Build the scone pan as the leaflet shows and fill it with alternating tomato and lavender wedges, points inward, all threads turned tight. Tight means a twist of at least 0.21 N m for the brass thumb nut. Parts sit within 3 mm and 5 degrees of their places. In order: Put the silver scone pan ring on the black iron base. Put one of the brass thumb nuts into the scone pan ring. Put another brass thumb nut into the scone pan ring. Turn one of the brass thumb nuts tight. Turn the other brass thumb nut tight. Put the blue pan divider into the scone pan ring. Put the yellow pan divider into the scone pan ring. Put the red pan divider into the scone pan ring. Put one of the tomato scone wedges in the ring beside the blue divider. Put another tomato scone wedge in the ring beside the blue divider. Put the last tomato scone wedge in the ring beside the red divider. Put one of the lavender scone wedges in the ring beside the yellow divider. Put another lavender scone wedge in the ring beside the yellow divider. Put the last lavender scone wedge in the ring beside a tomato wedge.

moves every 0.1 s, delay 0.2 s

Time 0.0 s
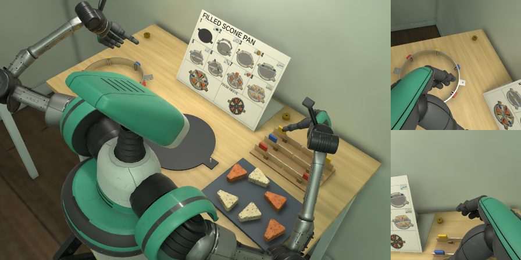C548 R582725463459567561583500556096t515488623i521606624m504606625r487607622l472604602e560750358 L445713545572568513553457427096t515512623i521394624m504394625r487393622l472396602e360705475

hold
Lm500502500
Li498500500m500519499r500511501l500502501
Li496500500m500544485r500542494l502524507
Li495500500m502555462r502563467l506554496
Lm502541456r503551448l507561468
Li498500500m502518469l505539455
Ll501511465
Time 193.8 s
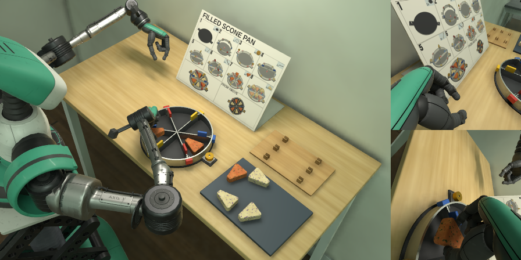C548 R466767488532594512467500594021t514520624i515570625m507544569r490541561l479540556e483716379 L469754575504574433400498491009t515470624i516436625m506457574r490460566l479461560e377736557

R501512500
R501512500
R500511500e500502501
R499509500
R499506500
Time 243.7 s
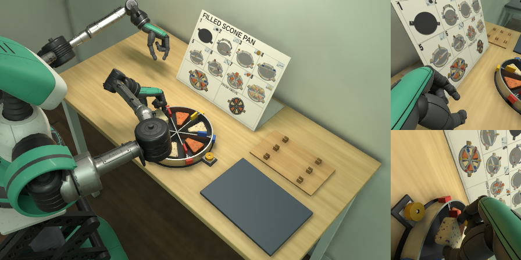C548 R471768510541584464565500576021t515520624i515569626m507543569r490541562l478540556e474715433 L469754575504574433400498491009t515470624i516436625m506457574r490460566l479461560e377736557

R501511499500499500500
R500511499
R500511500
R500509500
R500506500
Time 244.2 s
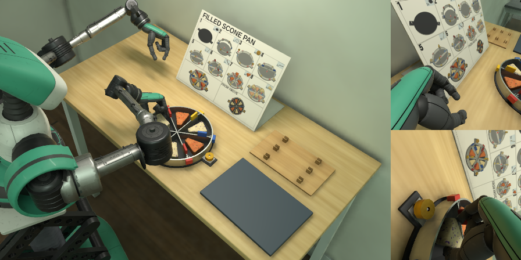C548 R471775509541584465564501577021t514520625i516568625m507543569r490541562l478540556e475718432 L469754575504574433400498491009t515470624i516436625m506457574r490460566l479461560e377736557

R499504500
R499502500
R500501499
hold
hold
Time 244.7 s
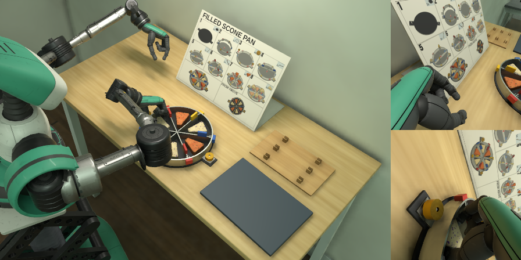C548 R471778509541584465564501577021t514520625i516568625m507543569r490541562l478540556e474720432 L469754575504574433400498491009t515470624i516436625m506457574r490460566l479461560e377736557

hold
R500500500501500501500t500502500i500498500e500497499
R500500500501500502500t500499500i500499500
R500499500500500501500i500501500
R500499500499500499500t500498500i500502500
R500496500t500498500i500503500
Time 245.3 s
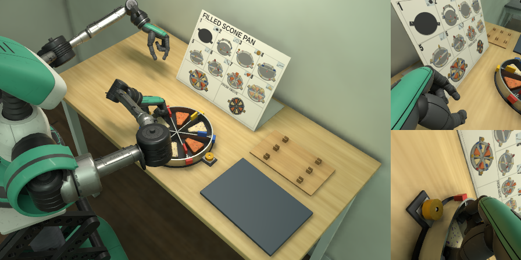C548 R471778509540585466564501577022t514519625i515569626m507543569r490541562l478540556e475719432 L469754575504574433400498491009t515470624i516436625m506457574r490460566l479461560e377736557

R500493500t500497500i500503500
R499488500t501496500i500506500m500500502r500500502l500500501
R499484500t501497500i500506500m500500504l500499502
R500480500t501500500r500500502l501499503
R500479499m500500503r500500502
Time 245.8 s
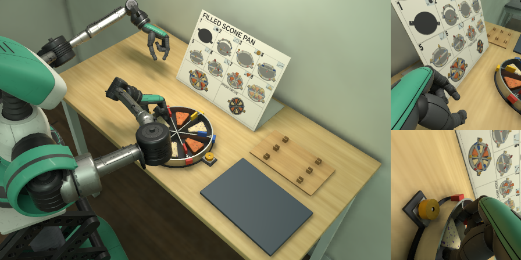C548 R471775509541584465564501577028t514515625i515573626m507543569r490541562l478540556e474718432 L469754575504574433400498491009t515470624i516436625m506457574r490460566l479461560e377736557

R500480500
R501482500r500500502l500500501
R500489500r500499501
hold
R500500500
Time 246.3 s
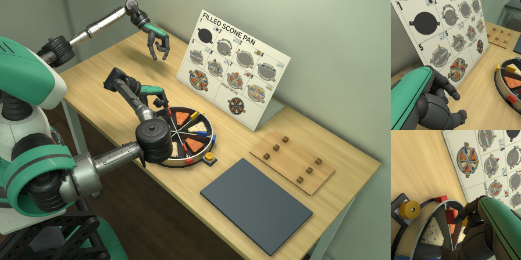C548 R471765509541584465564501577030t515515625i515578626m507543574r490541565l479539559e475714431 L469754575504574433400498491009t515470624i516436625m506457574r490460566l479461560e377736557

hold
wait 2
R507496491502501497500t500495500i500506500e505494491 Lt500507500i500493500
R515492482504501495500t500489500i500511500e510491480 Lt500513500i500488500
R523488474507502494500t500484500i500515500 Lt500517500i499483500
R528485469509502493500t500483500i500517500 Lt500518500i499482500
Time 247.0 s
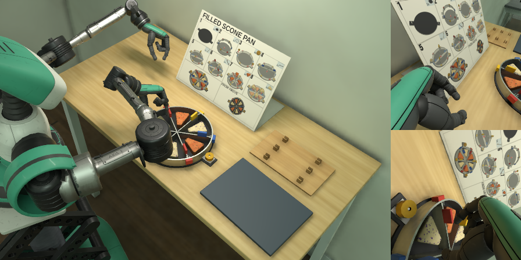C548 R473763508542584466565499576031t515515625i515579626m507543574r490540566l479539559e476712430 L469754575504574433400498491011t515472624i516435625m506457574r490460566l479461560e377736557

R530484465511502492500t500483498i500517498 Lt500518500i500482500
R531484464511502492500t500488498e512493450 Lt500518500i500483500
R532484464512502493500e508494447 Lt500518499i500485499
R533483464513503494500e504497445 Lt500513498i500488498
R533483463513503495500e499500444 Lt500507499
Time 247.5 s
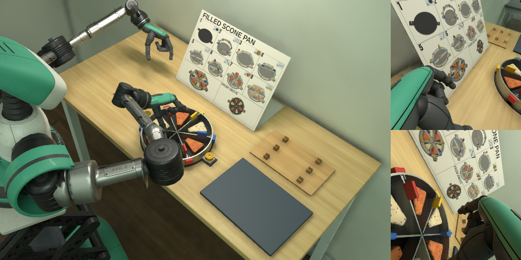C548 R490755490553582481565474571069t515489623i515603624m507543574r490540566l479539559e484708401 L469754575504574433400498491057t515502624i515404625m506457574r490460566l479461560e377736557

R532484463513502495500e495503440
R532484463514502496500e489504441 Lt500501500
R533484464515502498500
R532484465515501499500
R530486466513501499500
